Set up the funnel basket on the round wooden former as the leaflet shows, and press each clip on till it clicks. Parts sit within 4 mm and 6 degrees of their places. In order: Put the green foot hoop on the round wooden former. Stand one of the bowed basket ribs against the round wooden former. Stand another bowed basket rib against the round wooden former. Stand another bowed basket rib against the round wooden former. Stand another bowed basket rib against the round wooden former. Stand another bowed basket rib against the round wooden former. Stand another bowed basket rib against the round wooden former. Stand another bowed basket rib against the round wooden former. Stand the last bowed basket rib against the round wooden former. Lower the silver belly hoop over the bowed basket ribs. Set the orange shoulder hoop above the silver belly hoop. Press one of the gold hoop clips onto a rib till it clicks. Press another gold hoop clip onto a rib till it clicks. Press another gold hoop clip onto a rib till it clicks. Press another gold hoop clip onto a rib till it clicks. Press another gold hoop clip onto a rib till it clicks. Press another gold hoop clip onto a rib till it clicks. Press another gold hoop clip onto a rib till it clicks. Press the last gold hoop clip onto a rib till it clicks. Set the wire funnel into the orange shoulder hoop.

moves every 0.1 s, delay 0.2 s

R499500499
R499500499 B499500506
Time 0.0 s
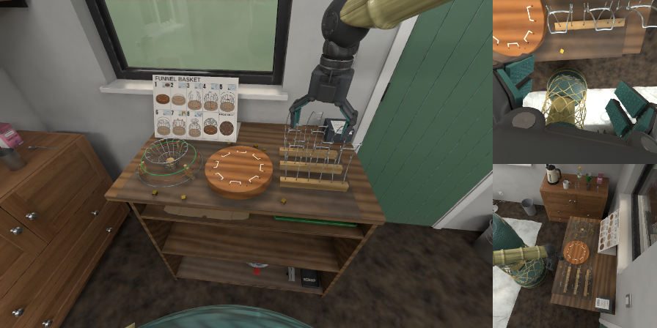C542 R547579366501600499589499455112e588471263 E526541

B497500521
B496500538
R496501500 B494500549
B494500549
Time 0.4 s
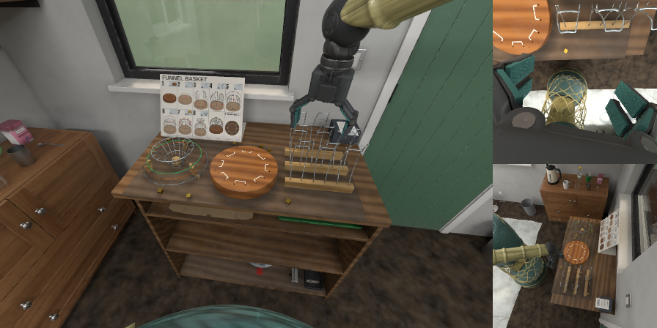C542 R547579366500600499589499455112e589471262 E526541

B495500538
B498500520
R502500498
B500500502
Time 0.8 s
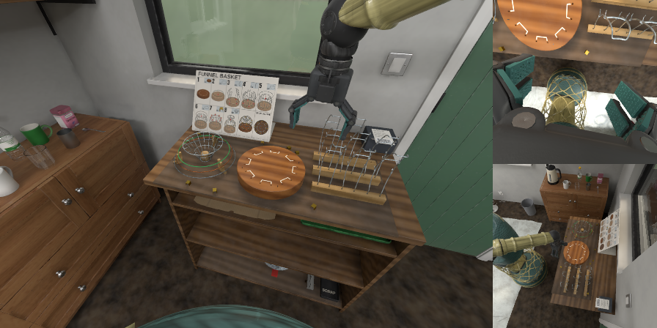C542 R547579366501600499589499455112e589471262 E526541

B499500503
B499500504
R499500499 B499500506
B499500508
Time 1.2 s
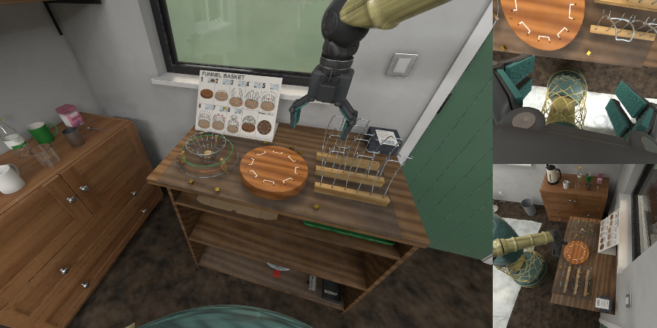C542 R547579366501600499589499455112e588471263 E526541

B499500509
B499500510
B499500512
B498500513
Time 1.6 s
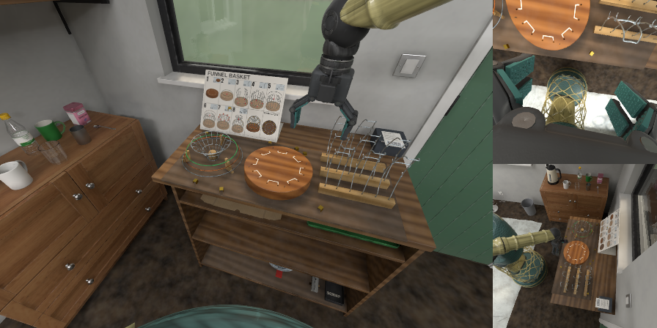C542 R547579366501600499589499455112e589471262 E526541

B498500514
R499500498 B498500515
B498500516
B498500516
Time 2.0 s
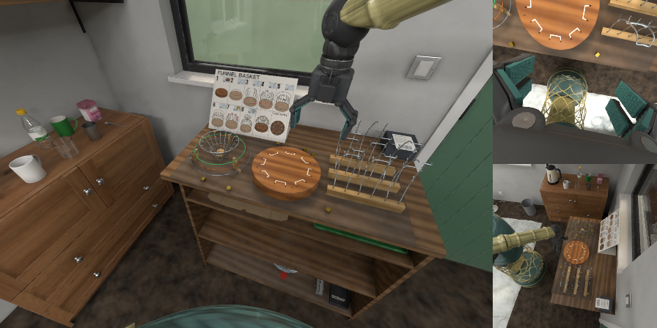C542 R547579366501600499589499455112e589471262 E526541

B498500517
B498500517
B498500518
B498500518
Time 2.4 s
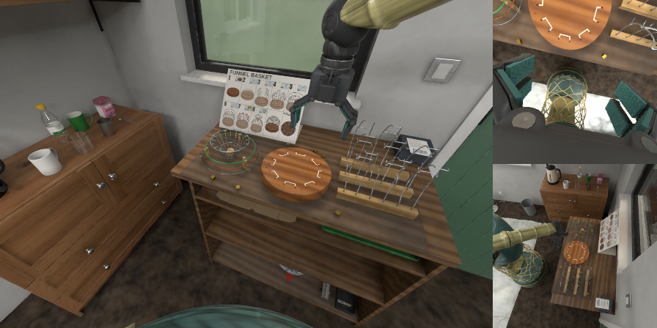C542 R547579366501600499589499455112e589471262 E526541

B498500518
B498500517
B498500517
B498500517
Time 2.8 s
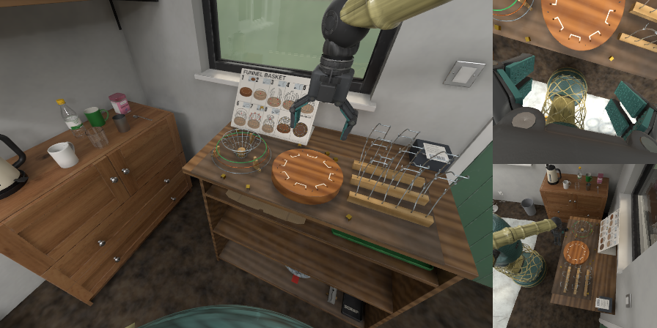C542 R547579366501600499589499455112e589471262 E526541

B498500517
B498500516
B498500515
B498500514
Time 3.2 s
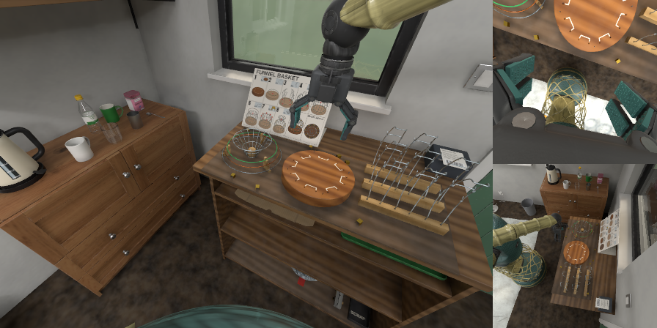C542 R547579366501600499589499455112e589471262 E526541

B498500513
B498500512
B499500511
B499500510
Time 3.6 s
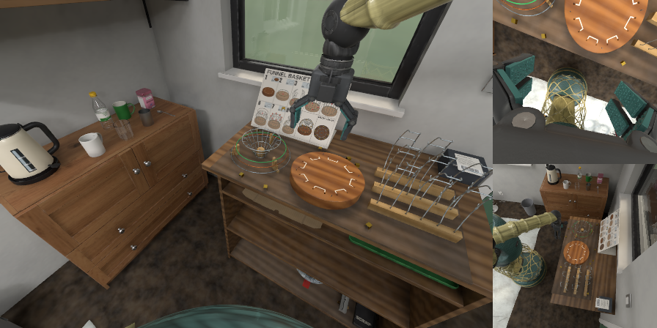C542 R547579366501600499589499455112e589471262 E526541

B499500508
B499500507
B499500505
B500500504
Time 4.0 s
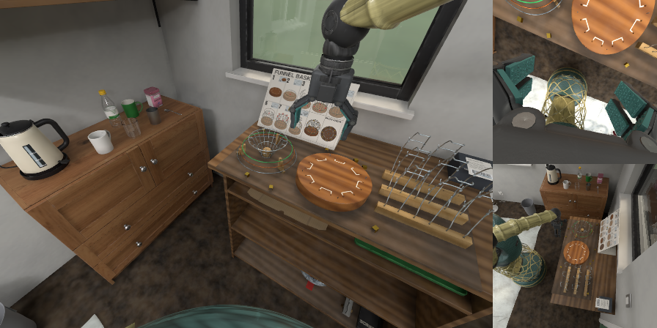C542 R547579366501600499589499455112e589471262 E526541

hold
hold
hold
hold
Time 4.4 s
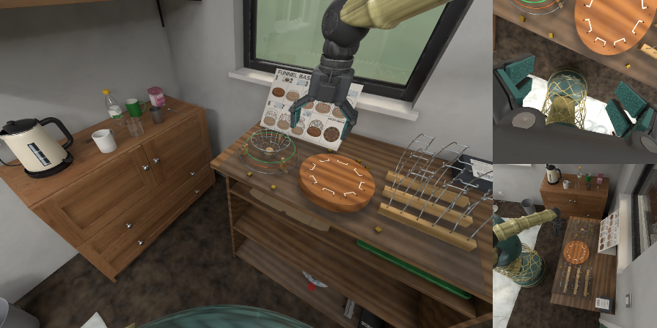C542 R547579366501600499589499455112e588471262 E526541

hold
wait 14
B500500501
B503500506
B507500515
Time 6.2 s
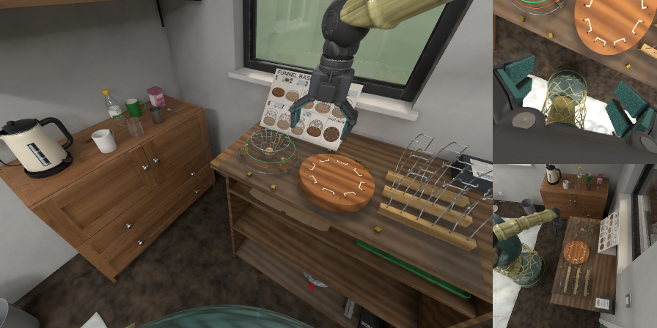C542 R547579366501600499589499455112e588471263 E526541

B511500525
R498502501 B515500534
B518501543
B522501551
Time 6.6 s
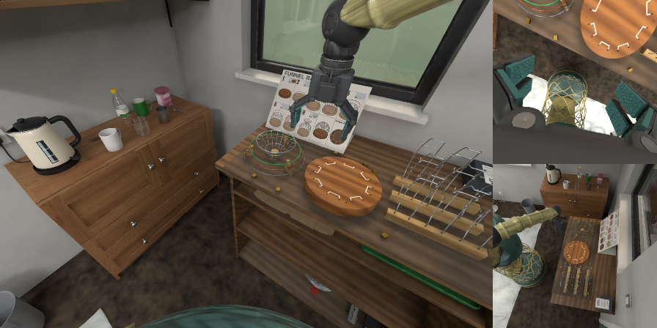C542 R547579366501600499589499455112e588471263 E526541

B526501558
R499501500 B528502565
B530502571
R497500500 B533502573
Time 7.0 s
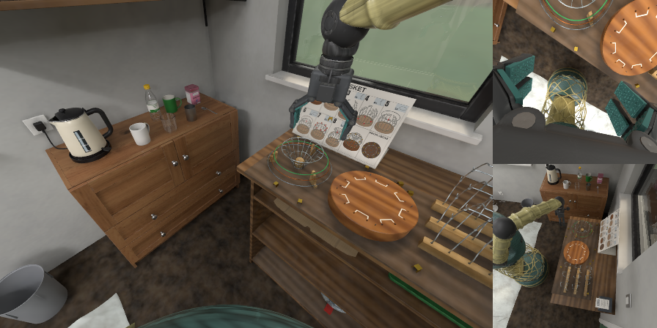C542 R547579366501600499589499455112e588471263 E526541

B535503577
B535503580
B536503580
B536503580
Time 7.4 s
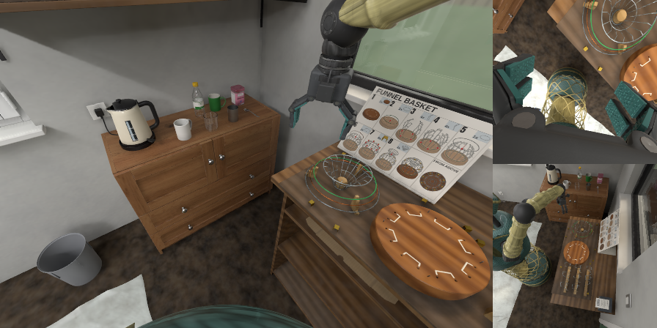C542 R547578367501600499589499455112e587471264 E526541

B535503579
B534503576
B532503572
B530502568
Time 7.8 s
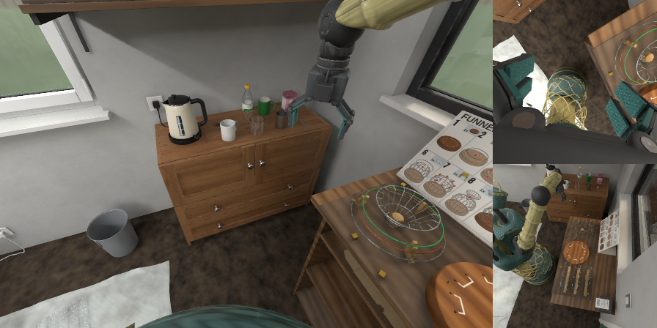C542 R546579368501600499589499455112e586472267 E526541

B528502562
B525502556
B521502548
R496499499 B518501540
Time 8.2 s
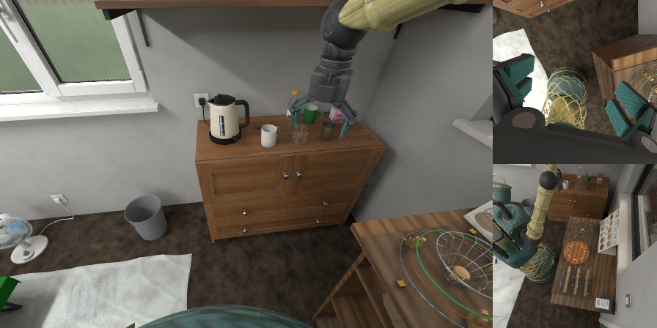C542 R548579369501600499589499455112e589472268 E526541

B514501532
R503499498 B510501523
R501499498 B505501514
B504501503
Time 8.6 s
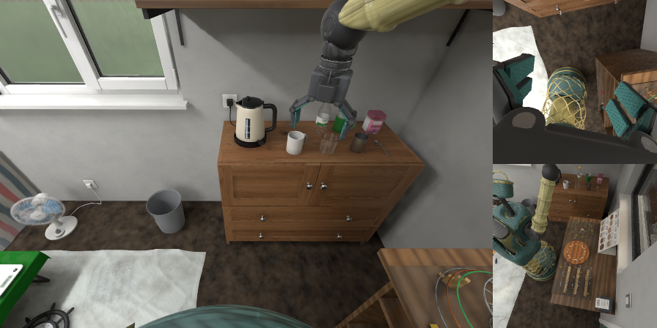C542 R548579369501600499589499455112e590472267 E526541

R500499498 B510501487
B520500467
R504502502 B529500450
B533499442
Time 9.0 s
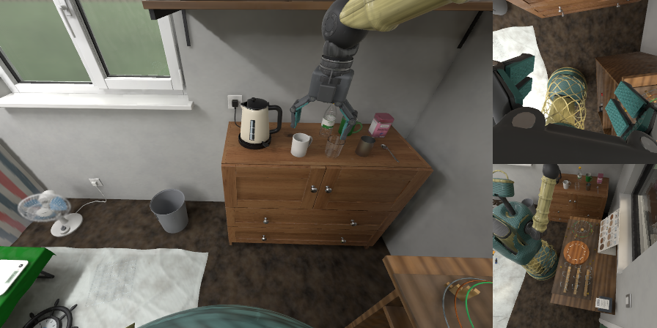C541 R548578369501600500589499455112e591472268 E526541

B530499444
B522499457
B512500476
R497499499 B504500488
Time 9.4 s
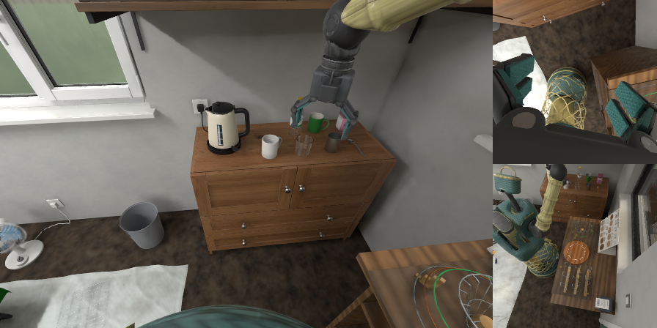C542 R549579368501600499589499455112e590472267 E526541

B499500487
R498500500 B498500480
R501499499 B497500472
B496500463
